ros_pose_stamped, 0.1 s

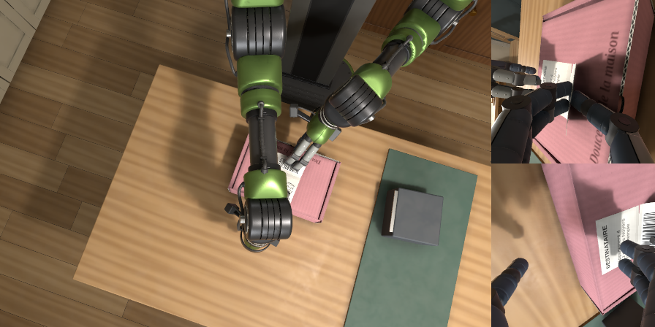R 632 5 85, -40 11 -91, -89 19 41, 105, tips 0 -61 146, 12 61 147, -12 60 147. L 497 20 98, 68 -30 -67, -71 -1 -71, 0, tips 0 4 145, 12 -8 146, -12 -10 146. Base. Camera 693 -31 933, -18 -6 -98, -31 95 0
right_pose: {position: {x: 0.6324, y: 0.0051, z: 0.0850}, orientation: {x: 0.611, y: -0.762, z: -0.171, w: 0.126}}
right_gripper: {position: 0.1048}
right_thumb: {thumb_x: 0.0000, thumb_y: -0.0615, thumb_z: 0.1459}
right_index: {index_x: 0.0115, index_y: 0.0607, index_z: 0.1468}
right_middle: {middle_x: -0.0115, middle_y: 0.0601, middle_z: 0.1469}
left_pose: {position: {x: 0.4970, y: 0.0200, z: 0.0979}, orientation: {x: -0.608, y: 0.683, z: -0.369, w: 0.167}}
left_gripper: {position: 0.0000}
left_thumb: {thumb_x: 0.0000, thumb_y: 0.0036, thumb_z: 0.1454}
left_index: {index_x: 0.0115, index_y: -0.0080, index_z: 0.1458}
left_middle: {middle_x: -0.0115, middle_y: -0.0099, middle_z: 0.1464}
base: {forward: 0.0000, left: 0.0000, turn_left: 0.000}

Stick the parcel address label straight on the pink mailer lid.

right_pose: {position: {x: 0.6329, y: 0.0047, z: 0.0769}, orientation: {x: 0.613, y: -0.761, z: -0.171, w: 0.127}}
right_gripper: {position: 0.1053}
right_thumb: {thumb_x: 0.0000, thumb_y: -0.0613, thumb_z: 0.1458}
right_index: {index_x: 0.0115, index_y: 0.0605, index_z: 0.1467}
right_middle: {middle_x: -0.0115, middle_y: 0.0601, middle_z: 0.1468}
left_pose: {position: {x: 0.4971, y: 0.0201, z: 0.0978}, orientation: {x: -0.608, y: 0.683, z: -0.368, w: 0.167}}
left_thumb: {thumb_x: 0.0000, thumb_y: -0.0055, thumb_z: 0.1415}
left_index: {index_x: 0.0115, index_y: 0.0032, index_z: 0.1404}
left_middle: {middle_x: -0.0115, middle_y: 0.0002, middle_z: 0.1418}
base: {forward: -0.0001, left: -0.0001, turn_left: 0.000}
